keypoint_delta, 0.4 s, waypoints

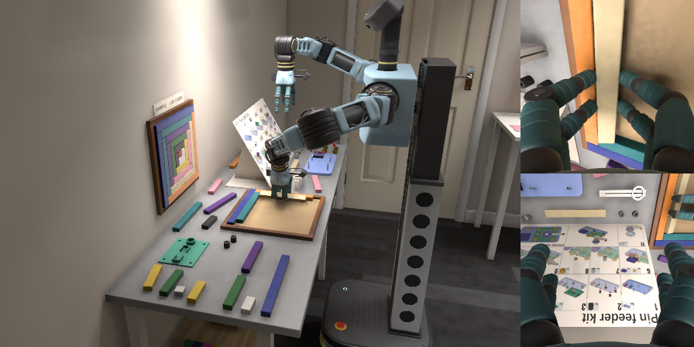R 90 369 1561, 0 100 0, -26 0 -97, 112, tips 19 -66 131, 19 66 131, -19 66 131, -19 -66 131. L 72 641 1351, 10 93 35, -25 36 -90, 20, tips 18 18 131, 19 -18 131, -19 -18 131, -19 18 131. Base. Camera 675, -1 38 92, 100 1 0

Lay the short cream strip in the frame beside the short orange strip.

R500500500500500500500500500 L498504501503494514496505487t500500500i500502500m500502499r500499499 B500500500
